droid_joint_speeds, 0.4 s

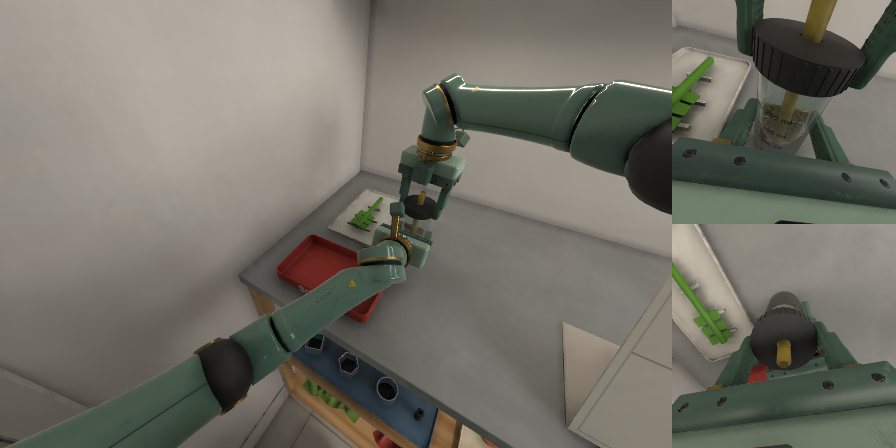R joints 118 11 -120 50 -90 99 -142, 644 -139 128, 0 0 -100, -58 -81 0, 69. L joints 52 -7 -53 77 3 -52 -126, 644 -140 54, 84 -45 -31, -48 -88 0, 61. Torso joints 263. Base. Camera 183 7 448, 77 7 -64, 9 -100 0

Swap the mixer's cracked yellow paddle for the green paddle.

[0.00, 0.00, 0.00, 0.01, 0.00, -0.01, -0.30, 0.46, 0.00, 0.00, 0.00, 0.00, 0.00, 0.00, 0.00, 0.54, 0.000, 0.000, 0.000, 0.000]
